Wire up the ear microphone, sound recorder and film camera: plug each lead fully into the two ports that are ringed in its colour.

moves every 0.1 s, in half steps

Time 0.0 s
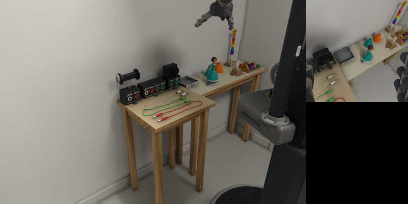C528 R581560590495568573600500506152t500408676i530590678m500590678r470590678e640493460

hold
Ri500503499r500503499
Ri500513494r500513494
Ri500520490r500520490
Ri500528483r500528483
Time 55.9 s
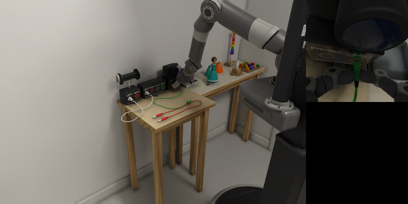C528 R538665625478573565577471557005t500485656i530607671m500512658r470605672e565533528

R484496523i500498501r500498501
R482494526i500498501r500496502
R484496522r500496502
Ri500497501
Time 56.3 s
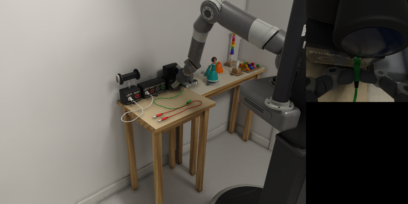C528 R537665626479573565577471557005t500485655i530606672m500512658r470601674e565533528

Ri500497502r500497501
Ri500496502m500468478
R488494519i500496502r500497501
R491492513i500498501r500497501
R493492509i500498501r500497501
hold
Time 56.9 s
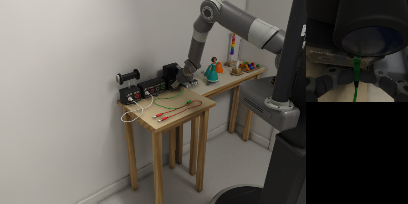C528 R537665626478572565577471557005t500484655i530600674m500512658r470595676e565533528

R489492513
R487492517
R484492522
R482492526i500498500
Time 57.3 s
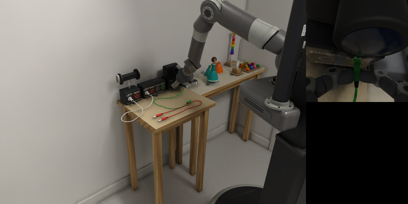C528 R537665626479573565577471557005t500484655i530599675m500512658r470594676e565533528

R480492528
R480492528i500498501
Ri500497501
hold
hold
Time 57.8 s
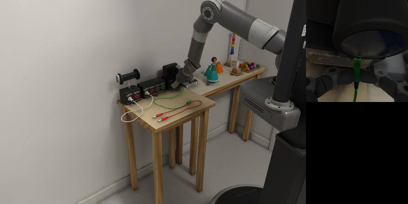C528 R537665627479573565577471557005t500484655i530594676m500512657r470594676e565534528

R485492517
R491490511t500515493m500475485
R495492507t500505498m500490496
R496492504t500499500m500499500
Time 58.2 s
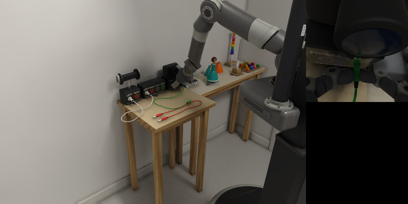C528 R537665626478572566577471557006t500483656i530594676m500512659r470594676e565533528

Rt500498499m500501499
Rt500497499m500502499
Rt500497500m500503499
Rt500493501i500514493m500508501r500514493
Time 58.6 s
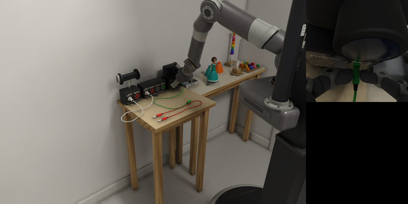C528 R536664627478572566577471557012t500480655i530595676m500515658r470595676e566533528

Rt500493502i500520489m500508502r500520489
R501494494t500496502r500522487
R506482481i500515489r500516489
R509466467i500512491r500511491
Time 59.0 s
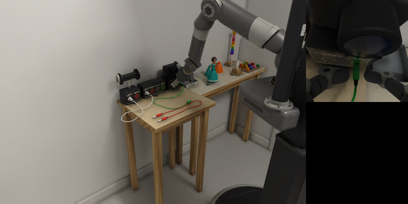C528 R537661624478572566577471557024t500475657i530616663m500522660r470620662e566530527

R514454449502498498500i500510493
R513452443501496494500r500504496
R508464449501492486500i500502498r500505496
R504478459502488480500r500503497
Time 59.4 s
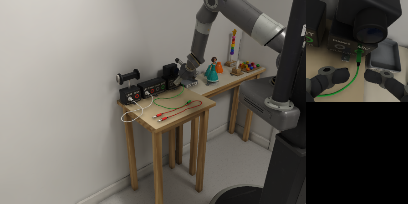C528 R540652613480573566571465561024t500475658i530622659m500522660r470623659e566520516

R503484462504486474500i500502498r500504496
R501484462503482470500i500504496r500502498
R499486464503480470500
R501490466501482470500
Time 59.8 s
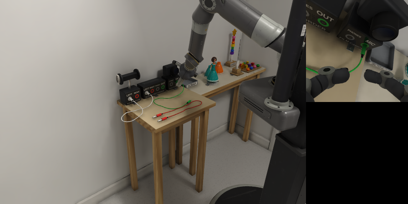C528 R540649605487574566552449568024t500475658i530622660m500522660r470625656e559519503

R499492466501482468500i500503497
R497492466501480468500
R497494466501480468500
R499496468499480470500
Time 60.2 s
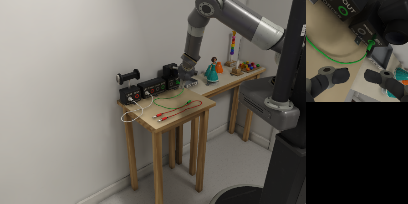C528 R540648597495576565527439574024t500475658i530621660m500522660r470625656e553521489

R497496466499480470500i500503497
R499496466499480470500
R497498466497480468500
R497498466495480468500i500503497
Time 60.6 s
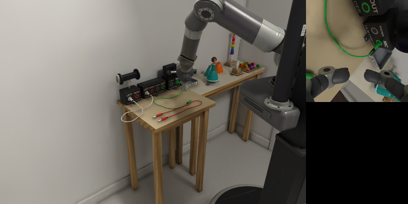C528 R540647589502577564500436577024t500475658i530620661m500522660r470625656e550523479

R497500466495480470500
R497500466495480470500i500503497
R497500466495480470500i500503497
R497502464495478470500i500503497
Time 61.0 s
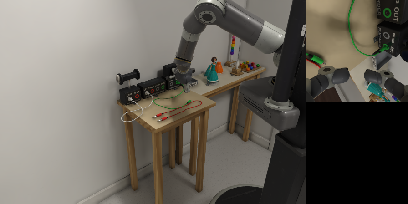C528 R540647582510578562473442577024t500475658i530617663m500522660r470625656e549524471

R497502462493478470500i500503497e502498480
R497502462491480471500i500504497
R497504464491480471500
R497506464491480471500
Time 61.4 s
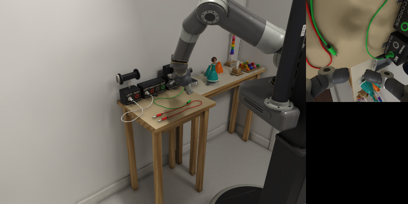C528 R539648573517578560449455573024t500475658i530619662m500522660r470625656e550523467

R497508462491480471500i500505496
R496510460489480471500i500505496
R499512462490480473500i500504496
R499514464490480475500
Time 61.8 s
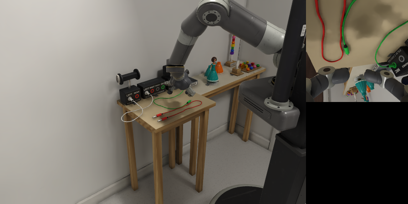C528 R539650565525577558429473565024t500475658i530622659m500522660r470625656e550524464

R501518470490484477500i500503497
R504526480492488483500i500503497
R512536497495492488500
R512536505495496494500
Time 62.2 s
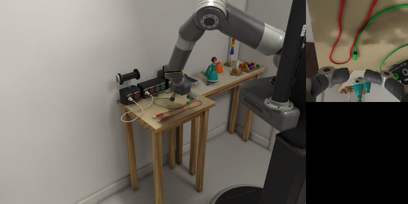C528 R541657562529577557421486560024t500475658i530621660m500522660r470625656e548527464

R507520505498498498500
Ri500503497
hold
hold
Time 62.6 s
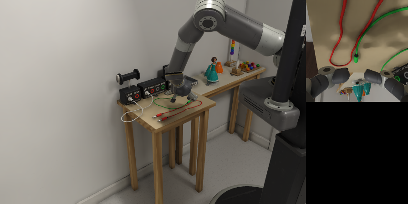C528 R541658562529577557421486560024t500475658i530620661m500522660r470625656e547529466

R508512523t500505500i500505495m500495500
R514524545i500505495
R514532547500502500500m500495500
R511534535t500499500m500499500r500499501
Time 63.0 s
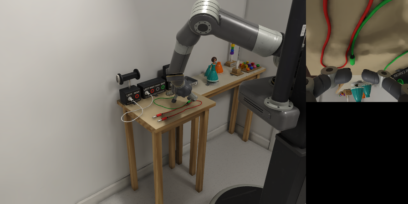C528 R543664570530577556421486560015t500479658i530619662m500518660r470625656e544533472

R508530521t500501499i500504497m500496498r500497503
R507524513500500502500t500499500i500505495m500499500r500499500
R508516503t500502499i500503497m500495498r500497502
R508510495t500502500i500503497m500501501r500501499
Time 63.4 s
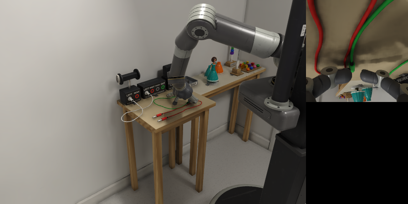C528 R545669572530577556422486561012t500480657i530623658m500515659r470619662e542538475

R504510496i500501499m500498499r500503497
R502512498t500501501i500502499m500502501r500503497
R504512498r500505496
R504510498m500502501
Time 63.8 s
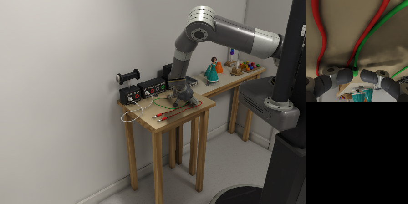C528 R546671572529577556422486560011t500482657i530625657m500516659r470620661e542539474

R502508498r500505496
Rr500504496
Rt500502502m500496500r500502498
Rt500503502
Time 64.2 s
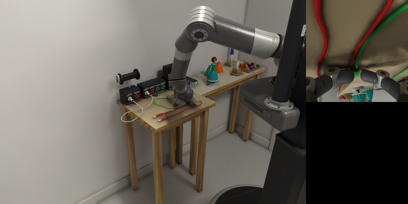C528 R546671572530577556422486561008t500484656i530625657m500515660r470624657e542540474

Rm500495500
Rt500498501m500496500
Rt500499501m500499500
Rt500502499i500497503m500494497r500496503
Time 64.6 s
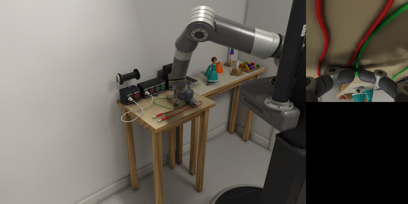C528 R546671572530577556422486560005t500484656i530625657m500512660r470624657e542540474

Rt500506498i500493506m500491494r500493506
Ri500493506m500489494r500493506
R498504500t500506498i500492506r500492506
R498496500i500492506r500492506
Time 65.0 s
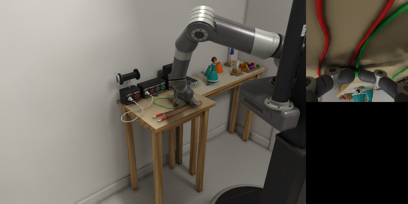C528 R546671571530577556422486560005t500484657i530616664m500512660r470615665e542539474

R498488500t500507498i500492506r500492506
R500478500t500507497i500492505m500489494r500492505
R502470500i500492505r500492505
R502468500i500492505m500489494r500492505
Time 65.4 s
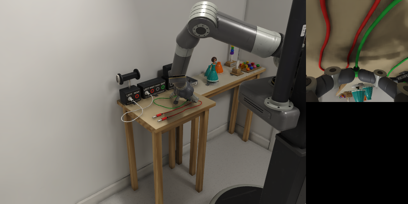C528 R546666571529577556422486560004t500484658i530607671m500512660r470606671e543536474

R500472502i500492505r500492504
R500482500
R500494500
Ri500499500r500495502
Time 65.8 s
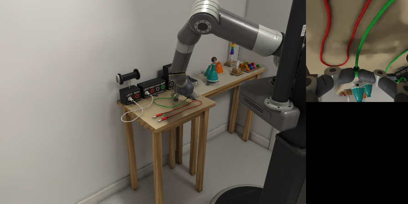C528 R546663572529577556422486560004t500484658i530600675m500512660r470598675e545532473

hold
R500500500t500510494m500485491r500499501
R496490504498494502500t500516490m500476483r500503498
R493482509495486507500t500522485i500499500m500468475r500503499
R491482511493480509500t500522484i500497501m500467474r500500499
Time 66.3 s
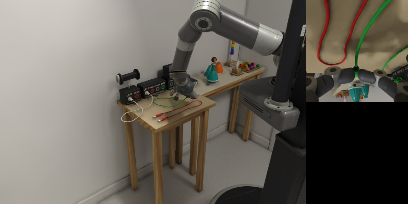C528 R545661572525579556419485557004t500484658i530599674m500512660r470598675e546529475

R487486515493476511500t500523484i500497501m500466474r500498501
R483490518491472513500t500524483i500497501r500497501
R484492520491468513500t500524482r500498501
R484494522493468515500
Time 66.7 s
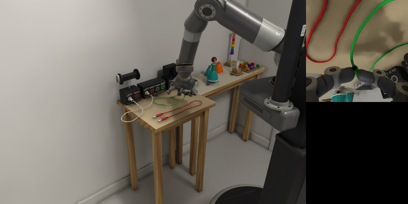C528 R541658576506584554410481539003t500484660i530596676m500510659r470596675e552521482

R484496520495468514500t500525480i500499501m500468475
R482496522495468514500
R482498522495468516500
R482498524497468516500
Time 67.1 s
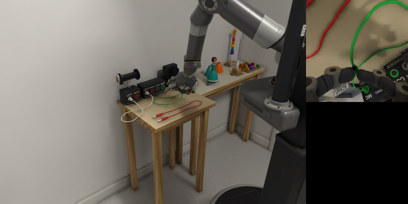C528 R536658581484585550406472517003t500484660i530595676m500510659r470595676e557517492

R482500524499468516500m500469476
R482502522499468516500
R482502524499468516500
R480502526502468518500e515516557
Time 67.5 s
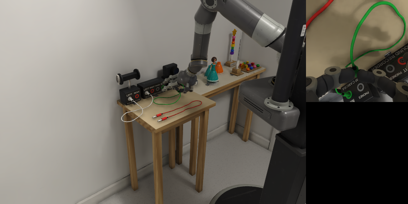C528 R531658585463582543408461494003t500484660i530595676m500510659r470595676e561517503

R478504526502468518500e511524555
R478506526504468518500e513528559
R479506530504470518500e516530563
R477508532506472518500
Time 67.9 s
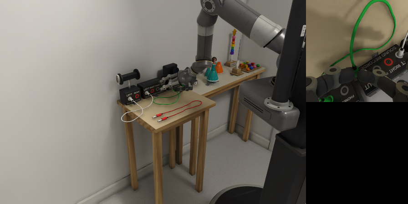C528 R526659591443575534418450472003t500484660i530595677m500510659r470595676e563523515

R475510530506472518500
R477512530506476518500t500525479m500469477
R479512530505480514500
R477512530505488510500
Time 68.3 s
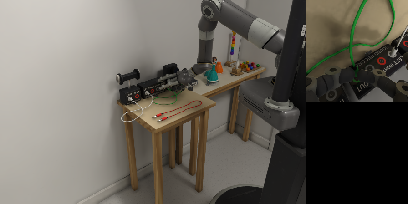C528 R520661597429566524431443455003t500484660i530595677m500510659r470595676e566531527

R476514528503494506500
R485510515
hold
hold
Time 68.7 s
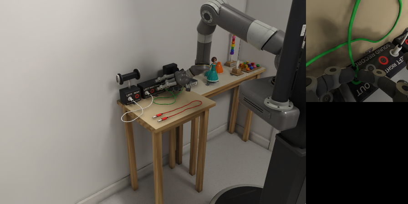C528 R516663601427564523434442453003t500484660i530595677m500510659r470595676e566536531

Rm500469478
R500500502
R500500502498500500500
R498498502494504499500
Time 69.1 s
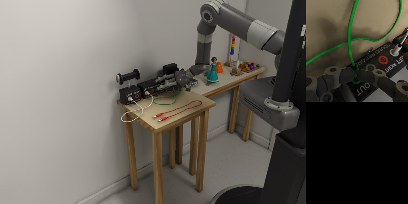C528 R516663601427564523434441453003t500484660i530595677m500510660r470595676e566536531

R496498504492508495500
R494496505489510493500
R496496504487510491500
R497498506487510491500e491496487
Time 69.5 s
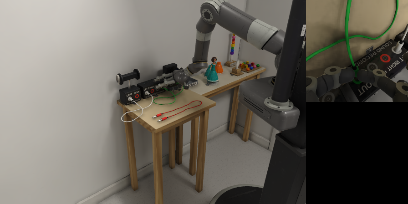C528 R516662602432570522428441463003t500484660i530595677m500510660r470595676e566534529

R495498507491508493500t500526478m500470479
R492500505496504496500
R495498508
R497500508
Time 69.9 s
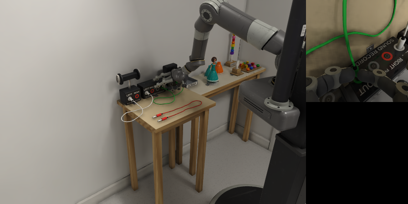C528 R514662603435573522425442468003t500484660i530595677m500510660r470595676e565534528

R497500506
R497502506
R497500506
R497500506
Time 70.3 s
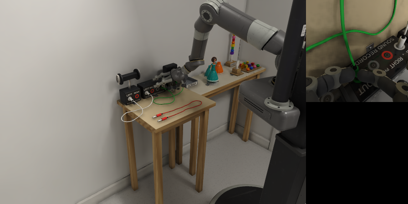C528 R514662604435573522425442468003t500484660i530595677m500510660r470595676e565535528

R495500508
R495500510
R497500508
R495500510t500526476m500470480
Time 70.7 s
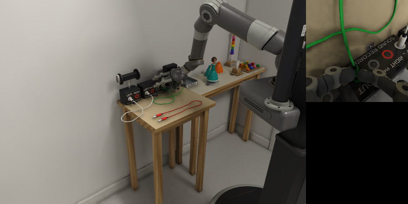C528 R513662605435573521425442468003t500484660i530595677m500510659r470595676e565535528

R493500511
R493500513
R491500515
R489498517
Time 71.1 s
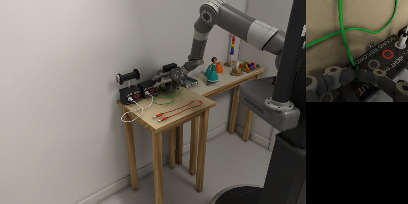C528 R513662605435573521425442468003t500484660i530595677m500510659r470595676e565535529

R489498517t500524481m500467475
R491500513
Rt500523483m500473481
Rt500523484
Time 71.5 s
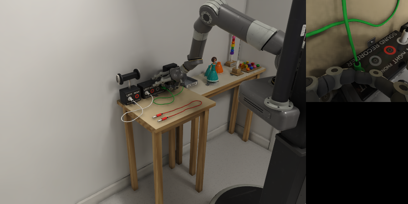C528 R512662608435573522425442468000t500487658i530595677m500504655r470595676e565536529

hold
Rm500474481
Rt500515489i500509495m500483489r500509496
R494502497t500502497i500522487m500502500r500520489
Rt500493500m500514504r500527482
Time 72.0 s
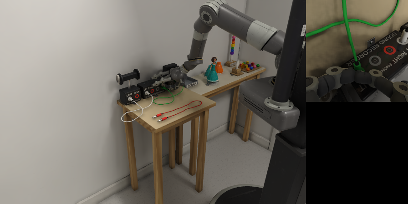C528 R512662608435573522425442468000t500486659i530603672m500504655r470604672e565536529

R495502494504498504500t500492500i500516489m500515505r500521485
R497506492511492507500t500494500i500513490m500514505
R501512492515488511500m500508503
R503512492517488513500t500499499m500502500
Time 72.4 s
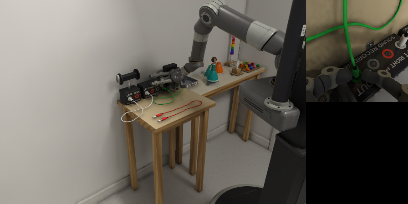C528 R511663606430568523429441460016t500480658i530624658m500519660r470624657e565538531

R501508492517488513500i500501499
R502504496511492507500
R502502500504498504500
hold
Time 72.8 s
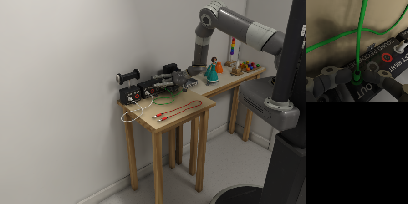C528 R512664606425562524435441452016t500480657i530625657m500519660r470625657e566540533

Rt500505500m500496500
hold
Rm500496500
Rt500503500m500495500
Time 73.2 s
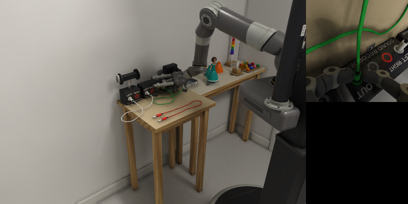C528 R512664606425561525436441452009t500483658i530625657m500516660r470625657e566540533

Rt500503498i500499501m500493497r500499501
Rt500511493i500495504m500480488r500494505
Rt500518487i500493506m500470478r500493506
Rt500519486i500493506m500469476r500492506
Rt500521487i500492506m500468477r500492506
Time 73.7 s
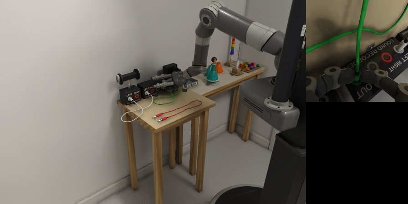C528 R511664606425561525436441452005t500485656i530619662m500513659r470618663e566540533

R498500502i500492506r500492506
R497500506i500492506m500468476r500492505
R493500511i500492505r500492505
R491498513i500492505m500467476r500492505
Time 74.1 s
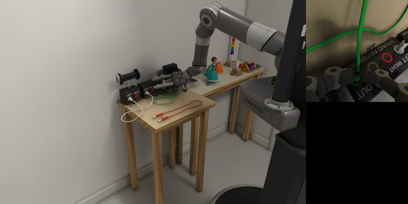C528 R511665606425562524436441452005t500486656i530609669m500514659r470608669e566541533

R489498517r500492505
R486498519i500494503r500492505
R486498519
Ri500495502
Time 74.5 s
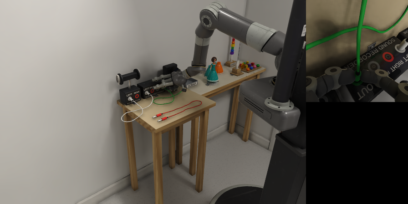C528 R511665607425562524436441452005t500486656i530601673m500514659r470599675e566542533

R491496513i500495502r500499500
R497496506
R496498504i500496502
R496498504r500498501
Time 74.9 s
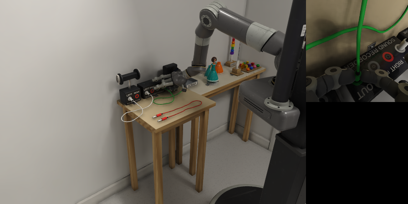C528 R511665607425562524436441452005t500486656i530596675m500514659r470598675e566541533

R495498508
R491498513
R489498517
R486498521
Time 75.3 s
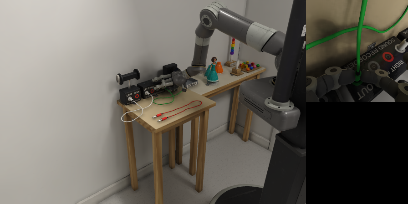C528 R511665607425562524436441452005t500486656i530595676m500514659r470596676e566541534

hold
hold
R491496513e493504495
R495496508t500515491m500474483r500499500
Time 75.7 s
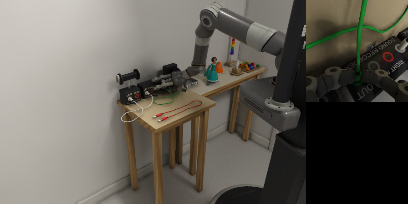C528 R511665607425562524436441452005t500486656i530595676m500514659r470596676e565542533

R497496506t500505497m500490495r500499500
R498498504t500499500m500499500r500501500
R498498504t500498500m500501500r500501500
Rt500497500m500502500
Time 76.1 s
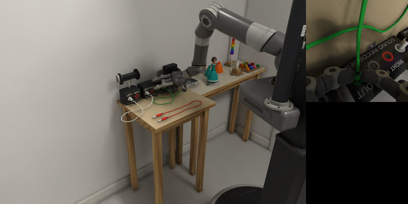C528 R511664607425561525436441452008t500484656i530595676m500515659r470596676e565541533

Rt500496500m500503500
Rt500492501i500515492m500507500r500514492
Ri500517491m500507500r500521487
R504496498i500520487m500504500r500520487
